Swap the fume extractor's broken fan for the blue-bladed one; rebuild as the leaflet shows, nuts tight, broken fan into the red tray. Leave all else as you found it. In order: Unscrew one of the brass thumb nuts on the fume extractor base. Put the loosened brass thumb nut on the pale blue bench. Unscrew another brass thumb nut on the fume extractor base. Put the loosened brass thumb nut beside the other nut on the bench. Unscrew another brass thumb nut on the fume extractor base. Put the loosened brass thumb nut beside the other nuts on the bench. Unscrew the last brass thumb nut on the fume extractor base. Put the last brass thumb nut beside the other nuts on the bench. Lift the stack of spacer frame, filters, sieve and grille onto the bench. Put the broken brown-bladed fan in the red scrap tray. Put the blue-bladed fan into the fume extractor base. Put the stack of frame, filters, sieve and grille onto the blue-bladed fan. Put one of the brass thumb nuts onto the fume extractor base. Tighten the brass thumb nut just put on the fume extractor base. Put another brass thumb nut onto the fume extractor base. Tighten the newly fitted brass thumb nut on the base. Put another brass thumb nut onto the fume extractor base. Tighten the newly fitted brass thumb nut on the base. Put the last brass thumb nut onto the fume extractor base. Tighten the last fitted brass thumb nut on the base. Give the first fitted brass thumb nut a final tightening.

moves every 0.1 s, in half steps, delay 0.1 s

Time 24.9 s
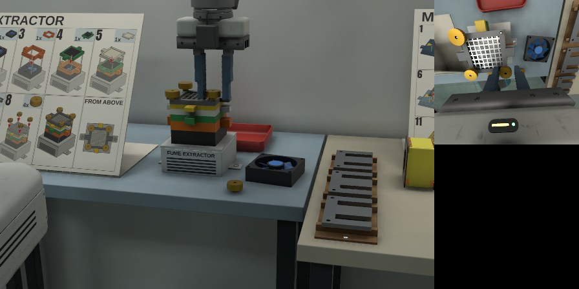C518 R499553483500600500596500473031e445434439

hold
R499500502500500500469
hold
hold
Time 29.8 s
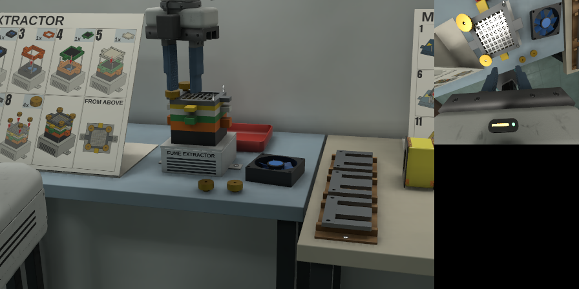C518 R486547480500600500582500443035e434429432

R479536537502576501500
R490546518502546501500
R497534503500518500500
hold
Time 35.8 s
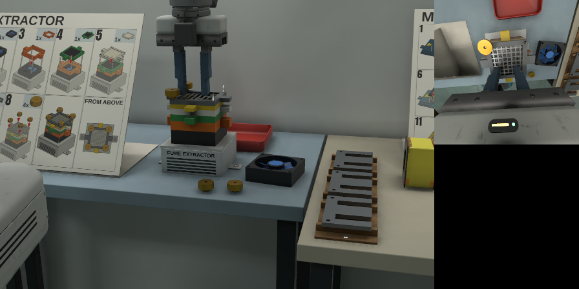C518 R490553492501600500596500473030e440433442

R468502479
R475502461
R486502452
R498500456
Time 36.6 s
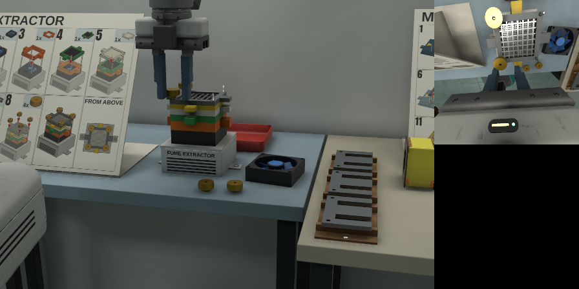C518 R484553482499600501596501473031e436430436

R529500519
R521500534
R512502542
R502502541
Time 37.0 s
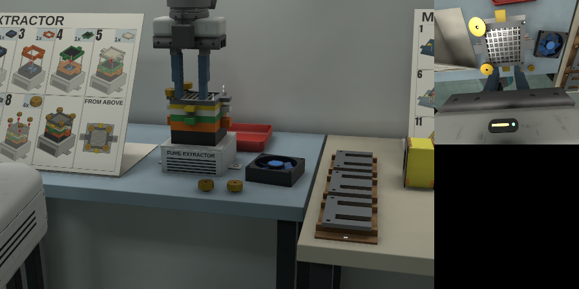C518 R490553484500600500596500473031e440432438

R489502532500500500500
R474502525
R463502510
R464500496
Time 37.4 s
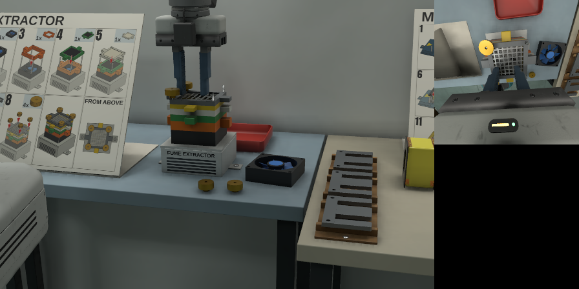C518 R489553492500600500596500473031e440433442

R470500480
R477500465
R486500473
R492500491
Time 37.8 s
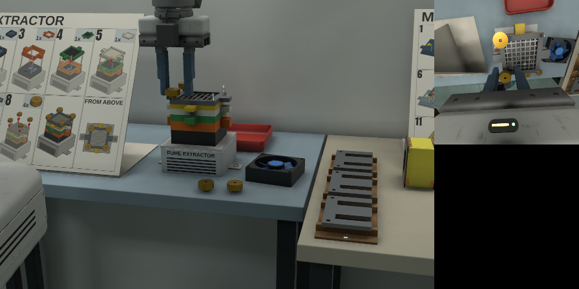C518 R483553489500600500596500473031e437432440

R494500500
hold
R498500499
R500500500500500500469
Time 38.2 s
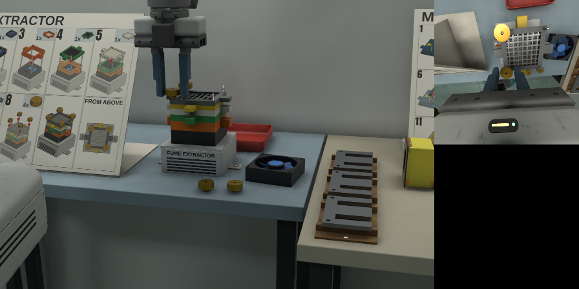C518 R482553488500600500596500473031e436431439

hold
hold
R500500500
hold
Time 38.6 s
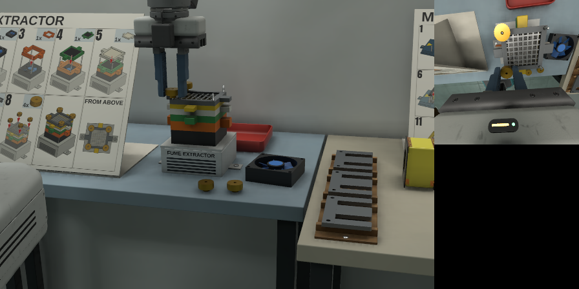C518 R482553488500600500596500473024e436431439

R500494500
R500488500
R500488500
hold
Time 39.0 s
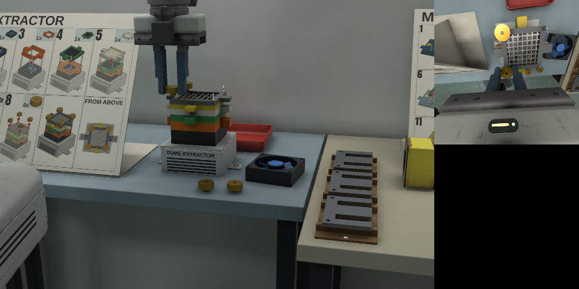C518 R482552488500600500596500473023e435431438

hold
hold
R501486493
R502476486
R505492465
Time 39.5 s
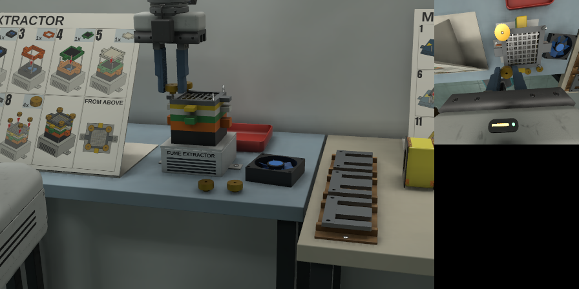C518 R482551488500600500596500473023e435430437

R508520450
R510546435
R509560430
R508572434
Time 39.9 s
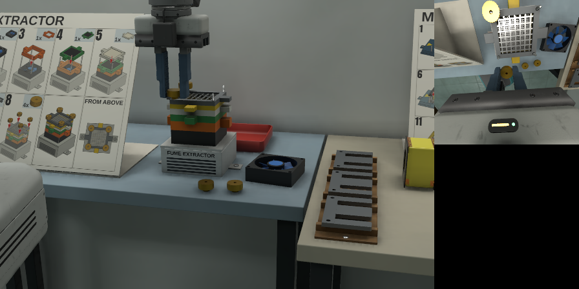C518 R483554479500600500596500473023e435430434

R508582447
R504590464
R502592478
R501582490
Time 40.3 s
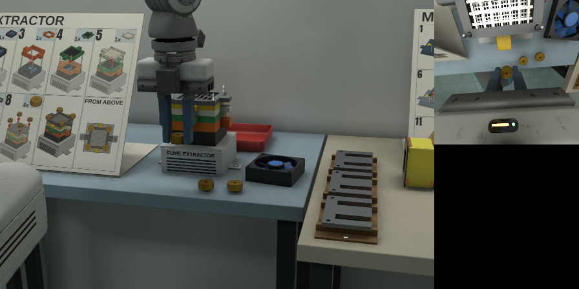C518 R485570467500600500596500473023e445434437

R501568496
R498546499
R498530499
hold
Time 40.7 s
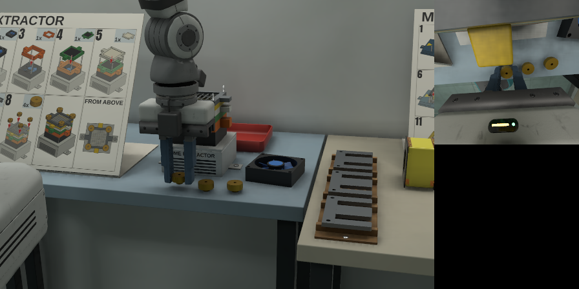C518 R485585466500600500596500473023e455441445

R500504500
hold
hold
R500502500500500500512
hold
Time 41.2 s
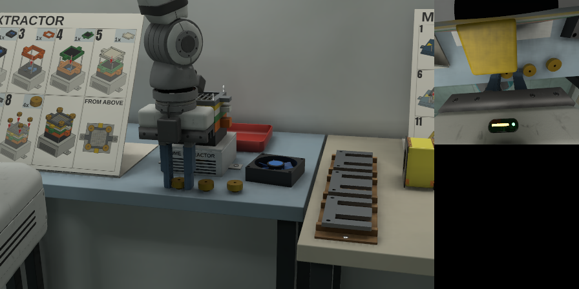C518 R485586466500600500596500473023e456442445

hold
hold
hold
hold
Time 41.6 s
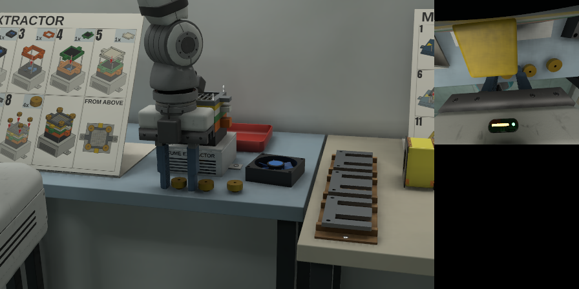C518 R485587466500600500596500473035e457442445

R502488501
R502466501
R500436500
R498408499
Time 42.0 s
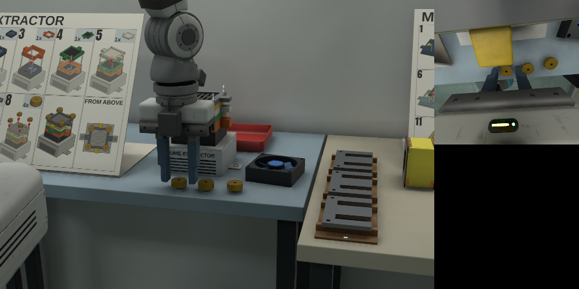C518 R485580466500600500596500473035e452438442

R500392503500502500500
R503386513500506500500
R503396534499518502500
R504412561499536502500
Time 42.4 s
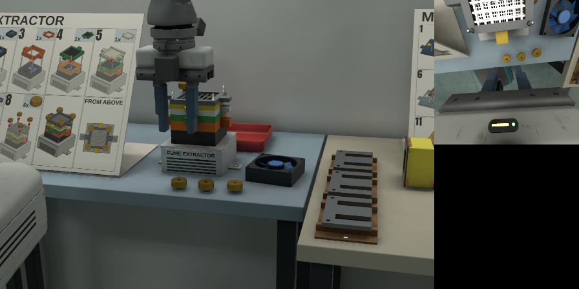C518 R485560468501600500595500470035e440431433

R503436586500552500500
R505460603500562500500
R504480610502566501500
R504488613502566501500
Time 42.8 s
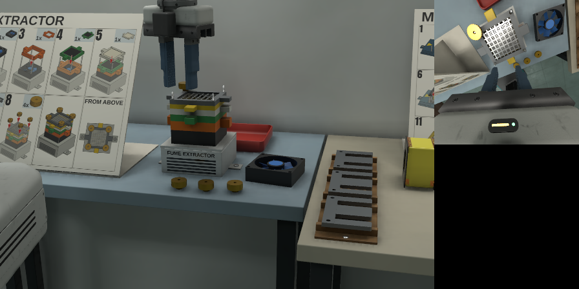C518 R486548486500600500578500437035e435430434

R502498598502558501500
R502510575500546500500
R503524547500530500500
R500534521
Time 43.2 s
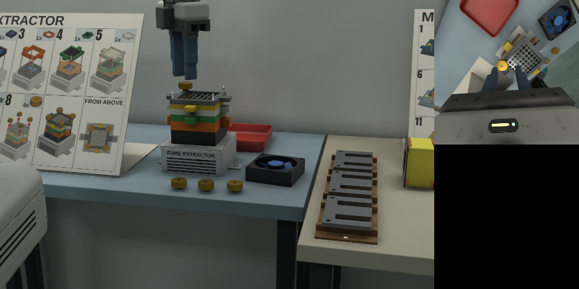C518 R487548504500600499549499413035e439434446

R499530504503502500500
R500516500
hold
hold
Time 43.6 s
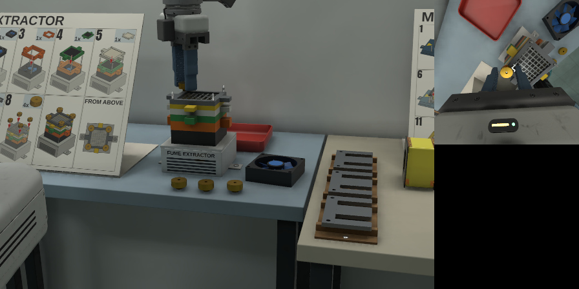C518 R487553506500600500546500411035e441437449

hold
R501498498500500500464
hold
R500500500
hold
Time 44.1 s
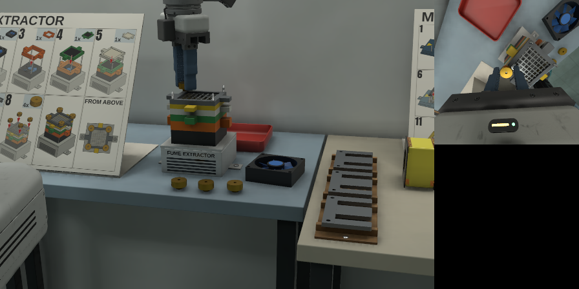C518 R487553506500600500546500411024e441437449

hold
hold
R498500499500476500500
R498500499500432500500
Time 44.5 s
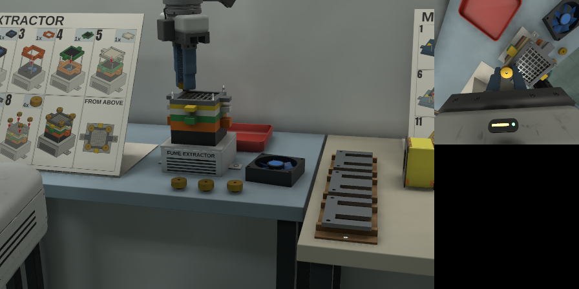C518 R487553506500600500547500412023e441437449

R498500499500398500500
R500500497500386500500
R500500497500408500510
R500500497500452500508
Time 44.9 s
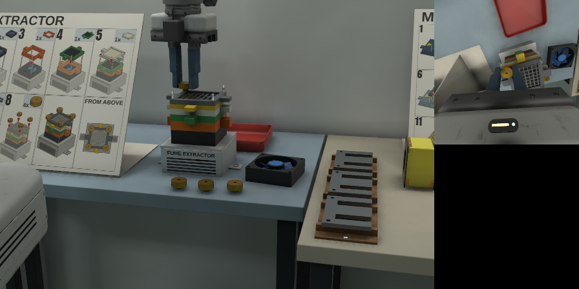C518 R487553506500600501592500462023e441437449

hold
hold
R503500500
R508500499
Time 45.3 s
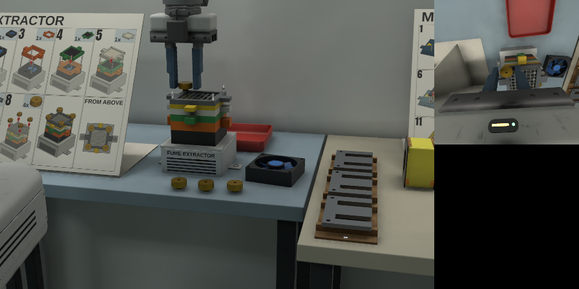C518 R487553505500600501596500473033e441437449

R508500491
R502500476
R505500465
R520498467
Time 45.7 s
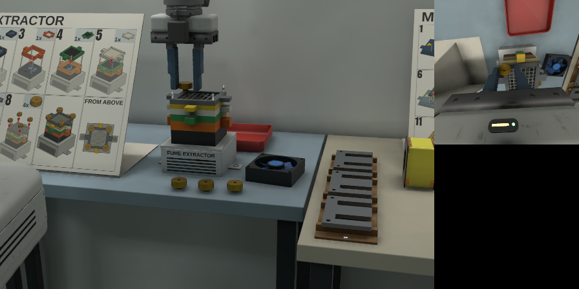C518 R487553503499600501596501473032e441436448

R534498481
R541498495
R535500511
R525500526
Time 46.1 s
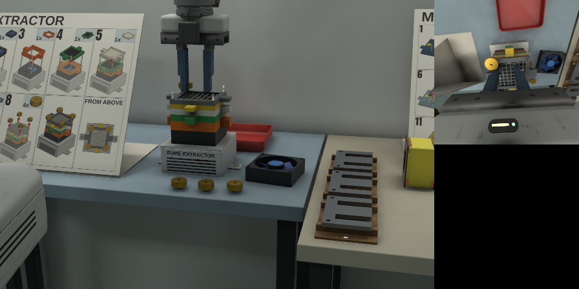C518 R492553499499600500596501474031e443436446

R516500540
R508500543
R496500539
R481500531500500500500
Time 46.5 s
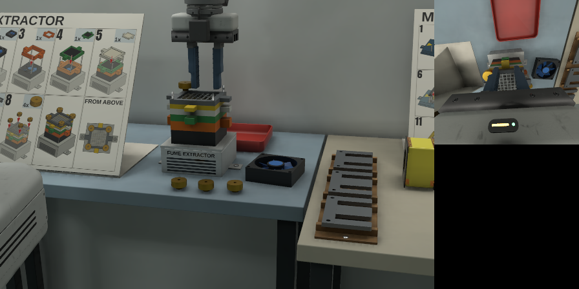C518 R496553505500600500596500474030e446439450

R466500521
R459500505
R465502489
R470502470
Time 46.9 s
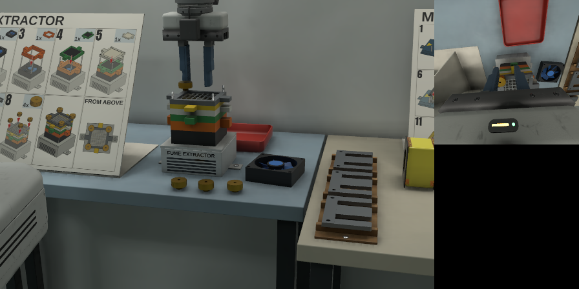C518 R491553510501600501596500473031e444439452

R480502455
R493500452
R505500463
R520500470
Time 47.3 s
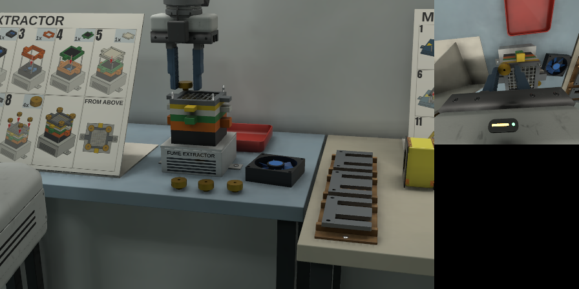C518 R487553502499600501596501473032e441436447

R535500480
R542500493
R534500510
R525500526
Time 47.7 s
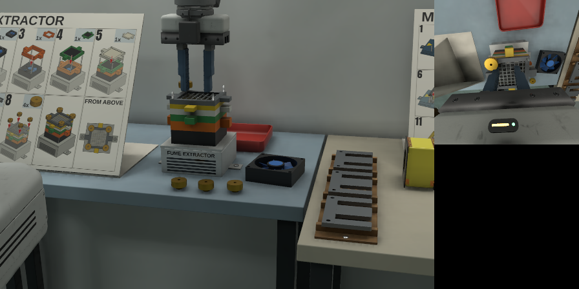C518 R492553499499600500597501474031e443436446

R518500538
R508500546
R496500539
R481500531
